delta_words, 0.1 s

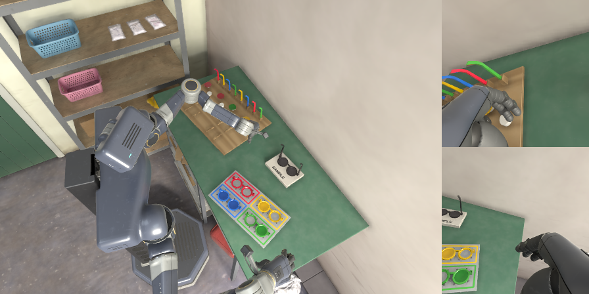R 162 965 196, -9 92 38, 95 -3 32, 96, tips 15 -12 123, 21 106 124, 4 106 125, -13 107 122, -28 104 102. L 169 1204 869, 0 100 0, -44 0 -90, 54, tips 15 -12 125, 24 -81 126, 7 -81 126, -10 -40 66, -22 -39 60. Base. Camera 1274, 0 83 55, 100 0 0

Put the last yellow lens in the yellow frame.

R down 1 L left 6 away 49 ccw 10 close 1t500500500i500500500m500500500r500500500l500500500 B500500500
